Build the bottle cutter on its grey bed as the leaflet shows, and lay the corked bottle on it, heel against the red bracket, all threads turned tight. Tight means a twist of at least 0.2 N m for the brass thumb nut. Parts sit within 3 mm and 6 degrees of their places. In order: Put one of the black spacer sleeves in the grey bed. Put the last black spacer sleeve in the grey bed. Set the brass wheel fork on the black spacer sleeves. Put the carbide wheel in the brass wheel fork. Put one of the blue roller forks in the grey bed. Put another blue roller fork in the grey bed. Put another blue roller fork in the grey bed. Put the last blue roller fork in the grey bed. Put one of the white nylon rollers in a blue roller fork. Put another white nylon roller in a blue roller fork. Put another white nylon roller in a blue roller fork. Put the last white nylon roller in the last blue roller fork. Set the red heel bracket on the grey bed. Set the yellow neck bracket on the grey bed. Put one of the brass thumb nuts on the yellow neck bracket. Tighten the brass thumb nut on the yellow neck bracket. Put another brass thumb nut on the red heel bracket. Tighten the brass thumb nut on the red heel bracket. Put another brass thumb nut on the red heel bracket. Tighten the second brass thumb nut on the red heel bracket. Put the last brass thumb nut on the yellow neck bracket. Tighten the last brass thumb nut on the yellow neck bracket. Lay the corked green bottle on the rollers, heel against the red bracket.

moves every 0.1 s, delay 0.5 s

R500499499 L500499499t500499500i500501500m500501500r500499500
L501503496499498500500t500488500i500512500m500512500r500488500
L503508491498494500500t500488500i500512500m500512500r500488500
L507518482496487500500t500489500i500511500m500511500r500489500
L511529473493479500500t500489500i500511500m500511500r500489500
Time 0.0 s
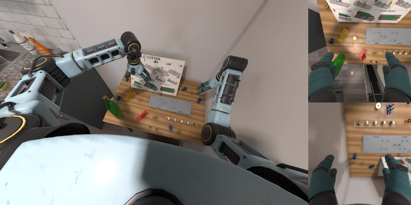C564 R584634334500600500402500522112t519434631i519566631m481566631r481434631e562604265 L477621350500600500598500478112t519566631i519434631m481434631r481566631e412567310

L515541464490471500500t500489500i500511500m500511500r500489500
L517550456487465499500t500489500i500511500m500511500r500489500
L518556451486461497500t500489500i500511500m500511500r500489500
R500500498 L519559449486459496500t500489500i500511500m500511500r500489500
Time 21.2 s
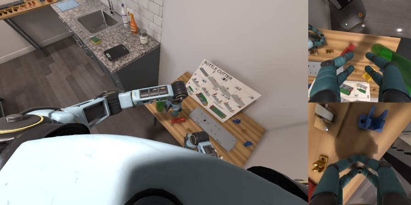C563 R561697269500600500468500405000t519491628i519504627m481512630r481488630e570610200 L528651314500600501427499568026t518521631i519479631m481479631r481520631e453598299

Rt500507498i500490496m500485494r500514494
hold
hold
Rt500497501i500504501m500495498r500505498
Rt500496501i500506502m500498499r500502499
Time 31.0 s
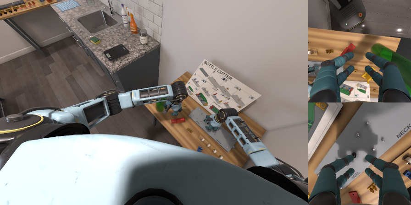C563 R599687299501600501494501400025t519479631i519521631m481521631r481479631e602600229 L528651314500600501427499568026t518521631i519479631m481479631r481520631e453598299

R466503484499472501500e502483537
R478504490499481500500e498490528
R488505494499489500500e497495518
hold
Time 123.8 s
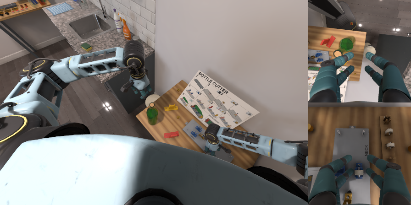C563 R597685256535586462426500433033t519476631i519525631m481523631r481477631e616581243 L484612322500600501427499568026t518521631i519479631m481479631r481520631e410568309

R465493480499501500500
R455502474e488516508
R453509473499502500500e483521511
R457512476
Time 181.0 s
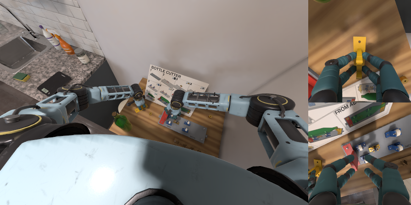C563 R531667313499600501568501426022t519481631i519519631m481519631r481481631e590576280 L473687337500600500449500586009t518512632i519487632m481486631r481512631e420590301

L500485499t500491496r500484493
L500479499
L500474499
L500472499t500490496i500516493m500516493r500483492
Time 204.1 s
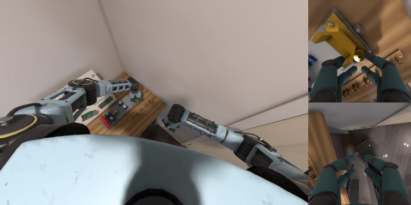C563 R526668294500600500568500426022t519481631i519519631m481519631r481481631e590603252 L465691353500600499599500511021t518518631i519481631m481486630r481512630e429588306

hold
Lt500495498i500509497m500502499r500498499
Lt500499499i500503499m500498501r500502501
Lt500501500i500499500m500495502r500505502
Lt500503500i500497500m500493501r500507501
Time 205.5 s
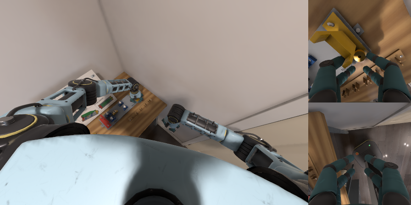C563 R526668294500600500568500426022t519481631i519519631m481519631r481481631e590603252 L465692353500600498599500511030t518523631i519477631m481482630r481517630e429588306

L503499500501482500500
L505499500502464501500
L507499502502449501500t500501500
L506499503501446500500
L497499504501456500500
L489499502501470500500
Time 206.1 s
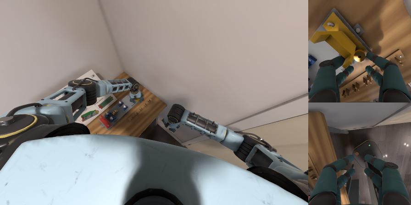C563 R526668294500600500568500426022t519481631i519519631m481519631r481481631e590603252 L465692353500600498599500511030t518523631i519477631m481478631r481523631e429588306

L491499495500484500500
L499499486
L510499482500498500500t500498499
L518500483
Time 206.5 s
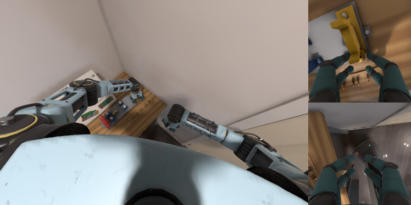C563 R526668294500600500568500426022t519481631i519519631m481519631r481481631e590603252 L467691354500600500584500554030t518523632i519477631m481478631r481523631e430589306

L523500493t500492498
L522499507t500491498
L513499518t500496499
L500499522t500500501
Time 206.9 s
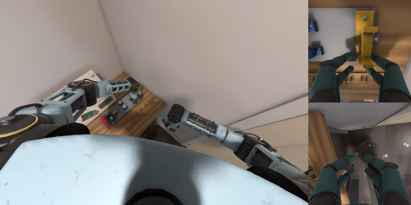C564 R526668294500600500568500426022t519481631i519519631m481519631r481481631e590603252 L465691353500600500567500574034t518527632i519477631m481478631r481523631e428589305

L488499519t500502501
L479498514
L476499503t500501500i500508499
L479500491i500510498
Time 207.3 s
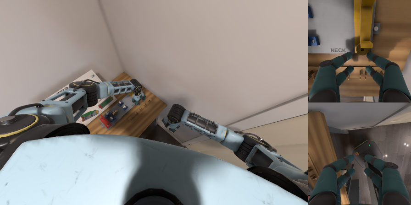C563 R526668294500600500568500426022t519481631i519519631m481519631r481481631e590603252 L471691351500600500567500575029t519522630i519477631m481478631r481523631e431589305

L488500480i500505499
L499499476i500501500
L511498477
L520499481
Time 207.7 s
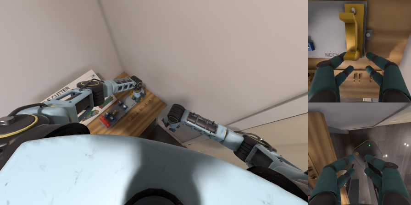C563 R526668294500600500568501427022t519481631i519519631m481519631r481481631e590603253 L469691358500600500566500575037t519522631i519469632m481478631r481523631e436590307

L524500493t499493499
L523500507t499492499
L513499518
L500499522t500499500
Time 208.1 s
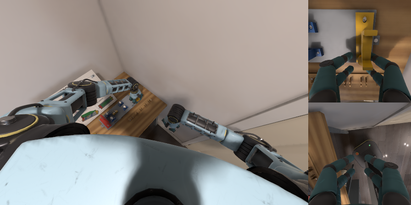C564 R526668293500600500568500426022t519481631i519519631m481519631r481481631e590603252 L465691354500600501567500575031t519525631i519478631m481478631r481523631e428589305

R500500500 L487499519t500501500
L479498514
L476499504i500508499
L479499491i500510498
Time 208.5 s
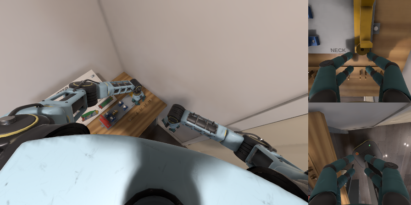C563 R526668294500600500568500426022t519481631i519519631m481519631r481481631e590603252 L471692351500600500567500574030t518523631i519477631m481478631r481523631e431590305

L488500480i500505499
L499499476i500501500
L511499477i500499500
L520499481
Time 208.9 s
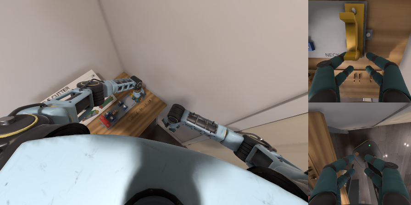C563 R526668294500600500568501427022t519481631i519519631m481519631r481481631e590603253 L469691358500600500566500575037t518522631i519470632m481478631r481523631e436590307

L524500493t500493499
L523499507t500492498
L513499518t500496499
L500499522t500499500
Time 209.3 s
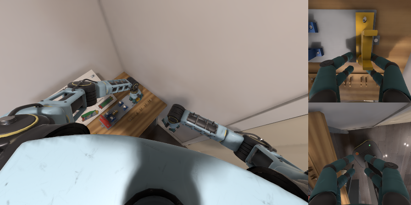C564 R526668293500600500568500426022t519481631i519519631m481519631r481481631e590603252 L464691354500600501567500575031t519525632i519478631m481478631r481523631e428589305

L487499519t500501500
L479499514
L476499503t500501500i500508499
L479500491i500510499
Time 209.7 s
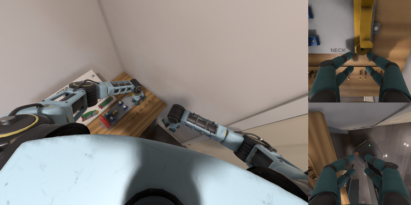C563 R526668293500600500568500426022t519481631i519519631m481519631r481481631e590603252 L471691351500600500567500574029t519523631i519477631m481478631r481523631e431590305

L488499481i500505499
L499499476i500501500
L511499477i500499500
L520499481
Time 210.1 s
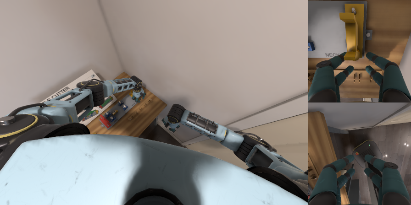C563 R526668294500600500568501427022t519481631i519519631m481519631r481481631e590603253 L469691358500600500566500575036t519522631i519470632m481478631r481523631e436590307

L524500493t499493499
L524499506t499492499
L518499511
Lt500499500
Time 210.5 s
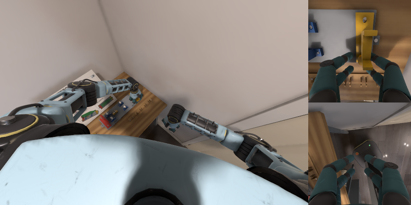C564 R526668293500600500568500426022t519481631i519519631m481519631r481481631e590603252 L464691354500600501567500574031t519525631i519478631m481478631r481523631e428589305

Lt500501500
hold
hold
hold
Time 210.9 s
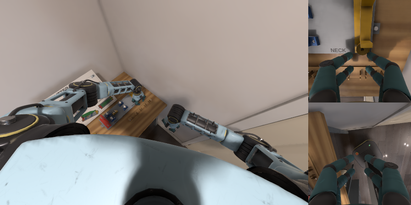C563 R526668293500600500568500426022t519481631i519519631m481519631r481481631e590603252 L471691351500600500567500574029t518523631i519477631m481478631r481523631e431590305

hold
L495499507
L490499514
L483499516
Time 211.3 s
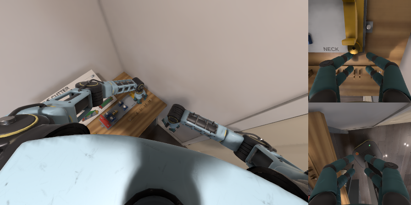C564 R526668294500600500568500426022t519481631i519519631m481519631r481481631e590603252 L473692353500600500567500574029t518523631i519477631m481478631r481523631e435590305

L477498513
L476499503i500509499
L479500491i500510498
L488500480
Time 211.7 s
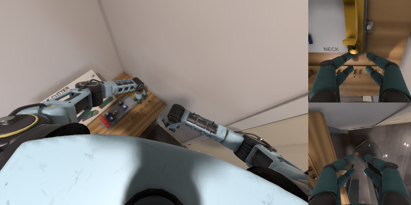C563 R526668294500600500568500426022t519481631i519519631m481519631r481481631e590603252 L473692354500600500567500574029t518523631i519477631m481478631r481523631e435590306

L499499476i500501500
L511498477
L520499481i500498501
L524500493t500493499i500499500
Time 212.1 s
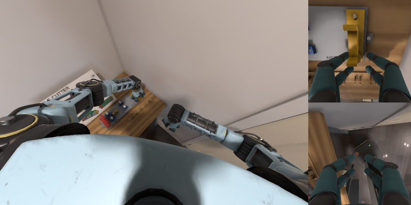C563 R526668294500600500568500427022t519481631i519519631m481519631r481481631e590603253 L467691358500600500567500575033t518523631i519474632m481478631r481523631e435590306

L522499507t500492499
L512499519
L500499522t500499500
L488499519t500501500
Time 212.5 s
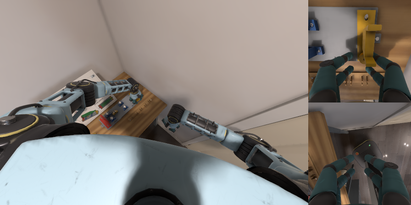C564 R526668293500600500568500426022t519481631i519519631m481519631r481481631e591603252 L466691352500600501567499574035t519529632i519478631m481478631r481523631e428589304

L480498514
L476499503i500508499
L478500491i500510499
L488500480i500505499
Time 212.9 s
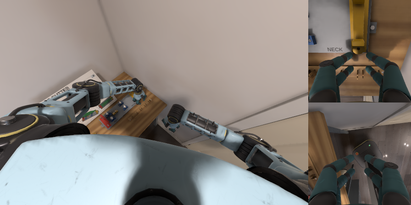C563 R526668294500600500568500427022t519481631i519519631m481519631r481481631e590603253 L472691353500600500567500574029t519522631i519477631m481478631r481523631e433590306

L499499476i500501500
L512499477i500499500
L520499481
L524500493t499493499
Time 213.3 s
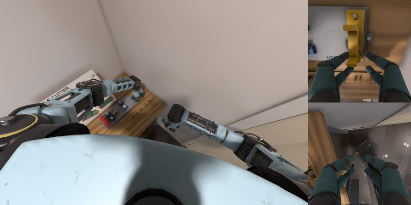C563 R526668294500600500568500427022t519481631i519519631m481519631r481481631e590603253 L467691358500600500567500575033t519523631i519474631m481478631r481523631e435590306

L522499507t499492498
L513498519t500496499
L500499522t500499500
L488499519t500501501
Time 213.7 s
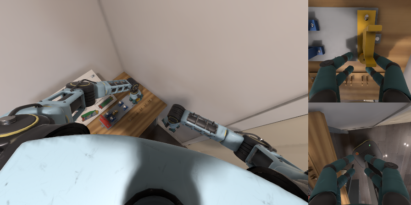C564 R526668293500600500568500426022t519481631i519519631m481519631r481481631e591603252 L466691352500600501567499574035t519529632i519478631m481478631r481523631e428589304

L479499514
L476499503t500501500i500508499
L478500491i500510499
L488500480i500505499
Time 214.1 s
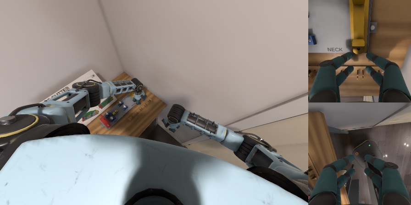C563 R526668294500600500568500427022t519481631i519519631m481519631r481481631e590603253 L472691353500600500567500574029t518522630i519477631m481478631r481523631e433590306

L499499476i500501500
L512498477i500499500
L520499481
L524500493t499492499
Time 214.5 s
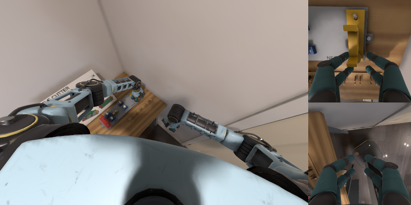C563 R526668294500600500568500427022t519481631i519519631m481519631r481481631e590603253 L467691358500600500567500575033t519523631i519474632m481478631r481523631e435590306

L523499507t499491499
L513498519t500496499
L500499522t500500499
L487499519t500502500
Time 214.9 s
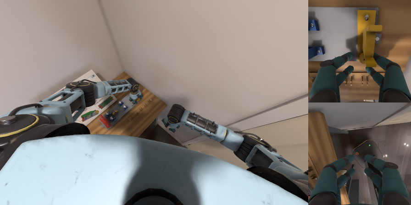C564 R526668293500600500568500426022t519481631i519519631m481519631r481481631e591603252 L466691352500600501567499574036t519530632i519478631m481478631r481523631e427589304

L479499514
L476500503i500508499
L478500491i500509498
L488500480i500505499
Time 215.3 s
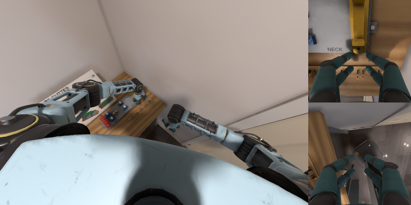C563 R526668294500600500568500427022t519481631i519519631m481519631r481481631e590603253 L472691353500600500567500574028t518521631i519477631m481478631r481523631e433590306

L499499476i500501500
L511498477
L520499481t500497500
L524500493t500492499i500499500
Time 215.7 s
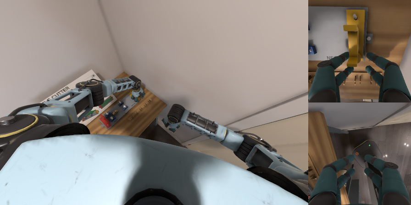C563 R526668294500600500568500427022t519481631i519519631m481519631r481481631e590603253 L467691358500600500567500575033t518523631i519474632m481478631r481523631e435590306

L524499506t500491499
L518498511t500496499
Lt499500500
Lt500501500
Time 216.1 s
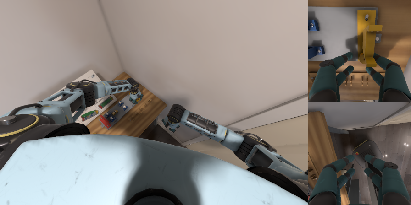C564 R526668293500600500568500426022t519481631i519519631m481519631r481481631e591603252 L466691352500600501567499574036t519530632i519478631m481478631r481523631e427589304

hold
Lt500501500
hold
hold
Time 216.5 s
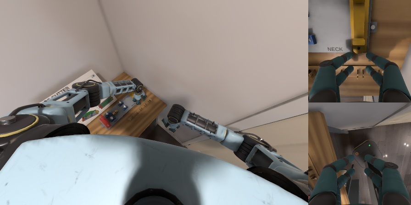C563 R526668294500600500568500427022t519481631i519519631m481519631r481481631e590603253 L472691352500600500567500574029t519522631i519477631m481478631r481523631e433590306

L495500507
L490500514
L483499516
L477499513i500503500
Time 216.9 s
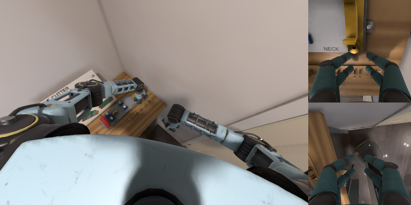C564 R526668294500600500568500426022t519481631i519519631m481519631r481481631e590603252 L473691353500600500567500574030t519523631i519477631m481478631r481523631e434590305

L476499503i500509499
L479500491i500510499
L488499480i500505499
L499499475i500501500
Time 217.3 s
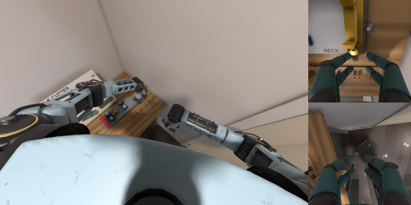C563 R526668294500600500568500426022t519481631i519519631m481519631r481481631e590603252 L473692355500600500567500574033t518523631i519474631m481478631r481523631e436590306

L511498477i500499500
L520499481
L524500493t499492499
L522499508t500491499i500499500
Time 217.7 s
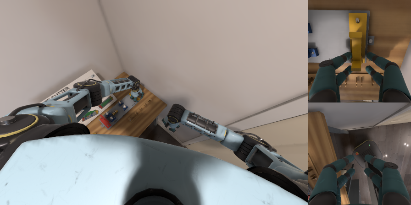C564 R526668294500600500568500426022t519481631i519519631m481519631r481481631e590603252 L466692357500600500567500574030t518523631i519477631m481478631r481523631e432590305

L512499519t500496499
L500499523t500499500
L488499519t500501500
L480499514
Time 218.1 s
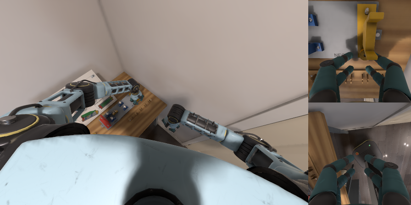C564 R526668293500600500568500426022t519481631i519519631m481519631r481481631e590603252 L467691350500600501567499574036t519530632i519478631m481478631r481523631e427589304

L477499503t500501500i500508499
L479500491i500510498
L487500480i500505499
L499499475i500501500
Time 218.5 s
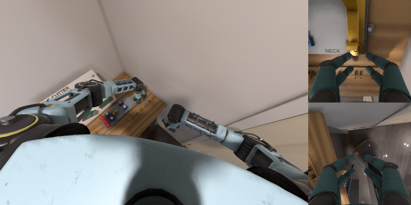C563 R526668294500600500568500426022t519481631i519519631m481519631r481481631e590603253 L472692355500600500567500574031t518521631i519475632m481478631r481523631e435590306

L511498477
L520499481
L524500493t499493499i500499500
L522499507t499491499
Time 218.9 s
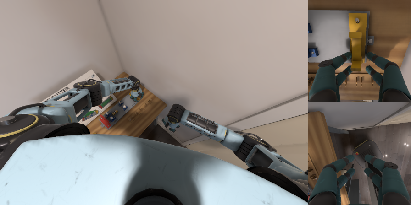C564 R526668294500600500568500426022t519481631i519519631m481519631r481481631e590603252 L466691357500600500567500574030t518523631i519476631m481478631r481523631e432590305

L513498518t500496499
L500499522t500499500
L488499519t500501500
L480499514
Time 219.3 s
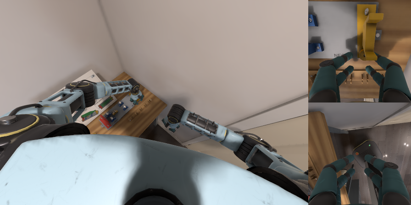C564 R526668293500600500568500426022t519481631i519519631m481519631r481481631e590603252 L467691350500600501567499574036t519529632i519478631m481478631r481523631e427589304

L478499501t500501500i500508499
L481500487i500510499
L490500479i500505499
L499499478i500501500
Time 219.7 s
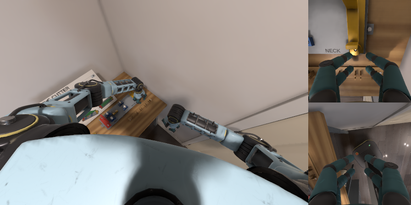C563 R526668294500600500568500427022t519481631i519519631m481519631r481481631e590603253 L472691355500600500567500574031t518521631i519475631m481478631r481523631e435590306

L509499481i500499500
L516500485
L519500495t500493499
L519499508t500492499
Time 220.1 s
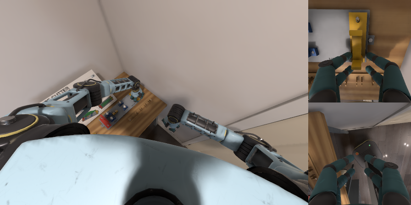C564 R526668294500600500568500426022t519481631i519519631m481519631r481481631e590603252 L466691356500600500567500575030t518523631i519477631m481478631r481523631e432590305

L512498517
L502499519t500499500
L492499515t500501500
L486499510t500502500
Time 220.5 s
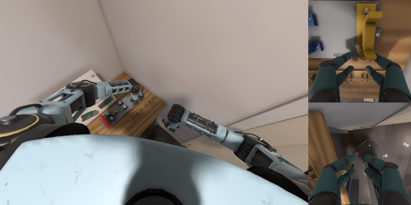C564 R526668293500600500568500426022t519481631i519519631m481519631r481481631e590603252 L467691351500600501567499574035t519529632i519478631m481478631r481523631e427589304

L481499500i500507499
L480500489i500509499
L488500482i500507499
L497499480i500502500
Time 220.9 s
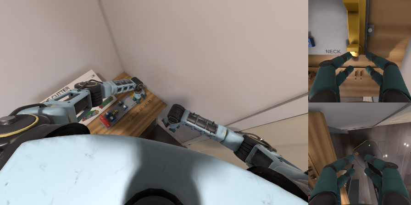C563 R526668294500600500568500426022t519481631i519519631m481519631r481481631e590603253 L471692355500600500567500574031t519521631i519474631m481478631r481523631e435590306

L508498482i500499500
L515499485
L519500496t499493499
L520499507t499492499
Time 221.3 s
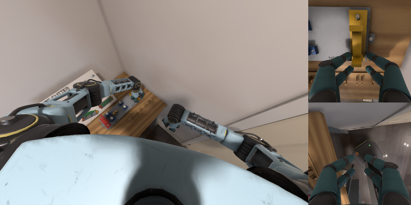C564 R526668294500600500568500426022t519481631i519519631m481519631r481481631e590603252 L466691356500600500567500574031t519523631i519476631m481478631r481523631e432590305

L516499511
Lt500499500
Lt500501500
hold
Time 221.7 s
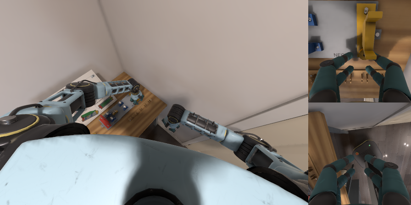C564 R526668293500600500568500426022t519481631i519519631m481519631r481481631e590603252 L467691351500600501567499574035t519529632i519478631m481478631r481523631e427589304

hold
hold
L496499505
L492499510
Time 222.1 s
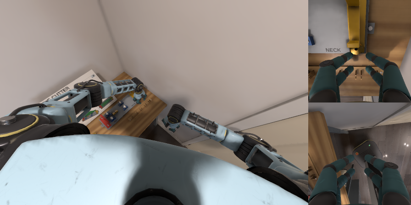C563 R526668294500600500568500426022t519481631i519519631m481519631r481481631e590603252 L472691353500600500567500574028t518521631i519477631m481478631r481523631e434590305

L488499512
L483499510
L480499500i500507499
L480500490i500509499
